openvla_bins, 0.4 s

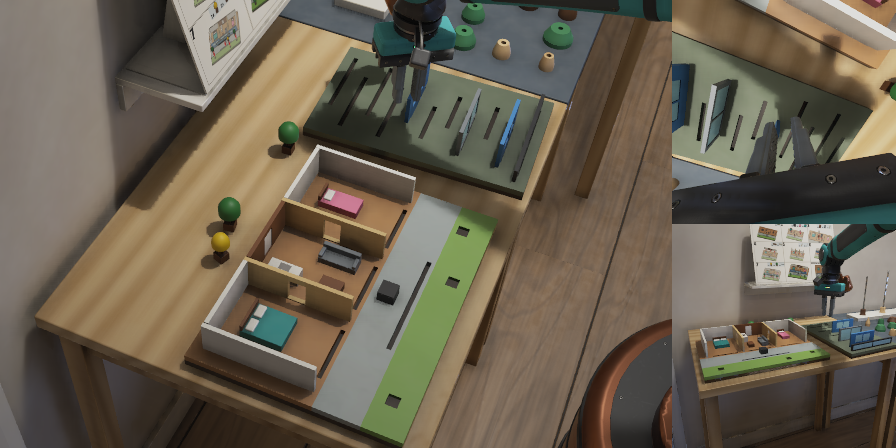R 107 -199 1460, -5 66 75, -97 14 -19, 18. Camera 1830, 5 -66 -75

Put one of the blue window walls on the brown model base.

143 100 161 124 181 190 42
